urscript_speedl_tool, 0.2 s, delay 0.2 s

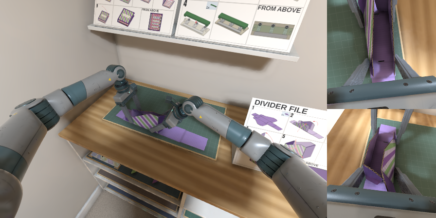R -38 618 541, -62 74 27, 41 0 91, 87. L -155 612 596, 24 97 -10, -41 1 -91, 81. Base. Head 10 43. Camera 649, 0 69 73, 100 0 0

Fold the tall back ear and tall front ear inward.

speedl(in_tool([0.001, -0.013, -0.027, -0.03, 0.04, 0.03]), a=5) # right
rq_move(86) # right
speedl(in_tool([-0.024, 0.009, -0.074, -0.04, 0.26, -0.60]), a=5) # left
rq_move(111) # left
set_base([0.000, 0.000, 0.00])
set_head([0.00, 0.00])
